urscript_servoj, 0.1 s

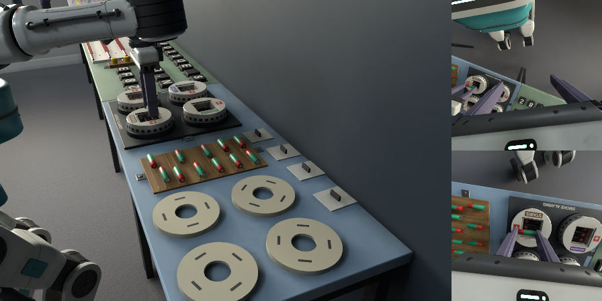R joints 105 60 -107 119 -86 83 -90, 392 -257 66, 0 -1 -100, 53 85 -1, 49. L joints 125 30 -86 109 -54 100 -97, 328 89 285, 0 0 -100, 0 100 0, 128. Torso joints 303. Base. Camera -248 -979 483, 69 52 -51, 59 -81 -2
servoj([1.8335, 1.0401, -1.8643, 2.0851, -1.4930, 1.4550, -1.5654]) # right
rq_move(157) # right
servoj([2.1884, 0.5237, -1.5008, 1.8998, -0.9345, 1.7373, -1.6904]) # left
rq_move(0) # left
set_torso([0.303])
set_base([0.000, 0.000, 0.0000])

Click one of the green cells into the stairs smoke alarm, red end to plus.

servoj([1.8319, 1.0004, -1.8652, 2.0783, -1.4869, 1.4371, -1.5349]) # right
rq_move(177) # right
servoj([2.1889, 0.5237, -1.5000, 1.8989, -0.9333, 1.7377, -1.6906]) # left
set_base([0.000, 0.000, -0.0002])
